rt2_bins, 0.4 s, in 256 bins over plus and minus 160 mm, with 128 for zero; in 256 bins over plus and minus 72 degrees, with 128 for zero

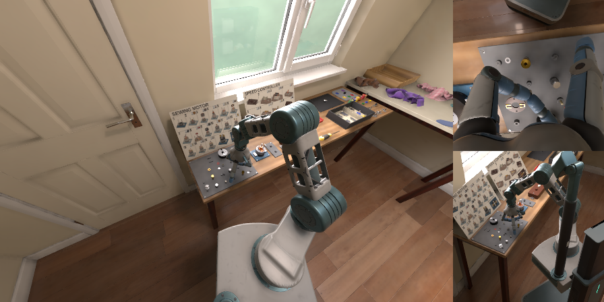R 513 87 773, 0 0 -100, 42 91 0, 1, tips 0 -9 128, 112 0 148, 0 10 128, -111 0 148. Base. Head -1 50. Camera 17 162 1496, 64 -1 -77, -1 -100 0

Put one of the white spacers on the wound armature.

0 140 111 165 129 128 120 255 128 128 128 130 128 127 128 128 128 127 128 128 128 128 128 128 128
